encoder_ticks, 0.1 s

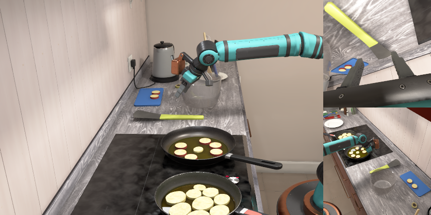R joints 21 -1 93 -19 58 35, 690 -310 153, 36 -43 -83, 77 64 0, 60. Camera 1311 1169 717, -31 -88 -37, -93 35 -5
2290,2038,3111,1836,2707,2447,60

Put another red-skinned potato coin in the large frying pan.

2339,2078,3065,1808,2725,2500,60
